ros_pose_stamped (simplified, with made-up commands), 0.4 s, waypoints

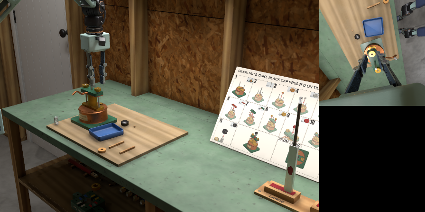R 556 60 205, -1 1 -100, -100 6 1, 34. Base. Camera -305 -1131 650, 66 66 -36, 70 -71 0
pose: {position: {x: 0.5560, y: 0.0604, z: 0.2053}, orientation: {x: 0.686, y: -0.728, z: -0.005, w: 0.000}}
gripper: {position: 0.0338}
base: {forward: 0.0000, left: 0.0000, turn_left: 0.000}

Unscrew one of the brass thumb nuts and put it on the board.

pose: {position: {x: 0.5564, y: 0.0602, z: 0.2060}, orientation: {x: 0.287, y: -0.958, z: -0.005, w: 0.003}}
gripper: {position: 0.0332}
base: {forward: 0.0000, left: -0.0002, turn_left: 0.000}
